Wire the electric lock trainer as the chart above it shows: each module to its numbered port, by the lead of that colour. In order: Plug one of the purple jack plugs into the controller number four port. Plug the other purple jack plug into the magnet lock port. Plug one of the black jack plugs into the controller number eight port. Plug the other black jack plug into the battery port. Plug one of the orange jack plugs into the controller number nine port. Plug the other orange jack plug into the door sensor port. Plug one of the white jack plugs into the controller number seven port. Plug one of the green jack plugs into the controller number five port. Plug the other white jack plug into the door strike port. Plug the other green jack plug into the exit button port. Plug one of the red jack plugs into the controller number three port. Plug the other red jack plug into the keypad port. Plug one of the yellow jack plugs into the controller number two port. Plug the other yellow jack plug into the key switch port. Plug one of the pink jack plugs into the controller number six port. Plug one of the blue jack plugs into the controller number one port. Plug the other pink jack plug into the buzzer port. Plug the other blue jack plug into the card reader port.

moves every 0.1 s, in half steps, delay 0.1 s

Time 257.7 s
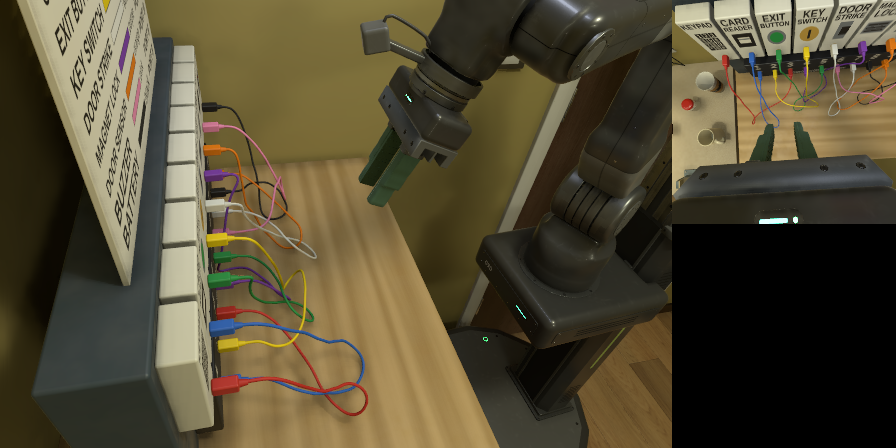C542 R515585358460591490477500597028e617525411

done
